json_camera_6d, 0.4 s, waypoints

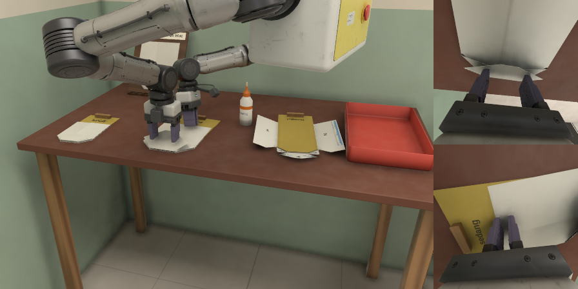R -86 -75 1307, 8 98 20, -30 22 -93, 12. L -154 -28 1154, 1 91 42, 95 13 -29, 58. Base. Camera 516, 0 -90 -43
{"right": {"position": [-0.086, -0.075, 1.307], "rotation": [0.951, -0.019, -0.309, -0.298, 0.218, -0.929], "gripper": 0.012}, "left": {"position": [-0.154, -0.028, 1.154], "rotation": [0.315, -0.405, 0.858, 0.949, 0.129, -0.288], "gripper": 0.058}, "base": [0.000, 0.000, 0.000]}

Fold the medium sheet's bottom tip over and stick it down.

{"right": {"position": [-0.084, -0.070, 1.309], "rotation": [0.948, -0.027, -0.316, -0.302, 0.221, -0.927], "gripper": 0.013}, "left": {"position": [-0.152, -0.001, 1.168], "rotation": [0.317, -0.408, 0.856, 0.948, 0.129, -0.290], "gripper": 0.058}, "base": [0.000, 0.000, 0.000]}
